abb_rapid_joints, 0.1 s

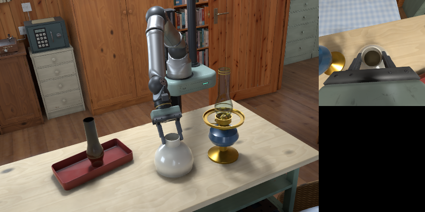R joints 45 47 16 87 36 14 116, 677 -348 926, 66 -8 -75, -12 -99 0, 59. Torso joints 516. Base. Camera 1594 -742 1567, -84 32 -45, 39 92 -8
MoveAbsJ [44.9,46.6,16.4,86.6,36.2,13.6,116.4], vmax, fine, tool0;
g_MoveTo 58.7;
Set_torso [515.6];
Set_base [0.0,0.0,0.0];

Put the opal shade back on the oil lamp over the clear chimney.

MoveAbsJ [44.6,46.1,16.0,86.6,36.2,14.0,116.7], vmax, fine, tool0;
g_MoveTo 52.7;
Set_base [0.0,0.2,0.0];
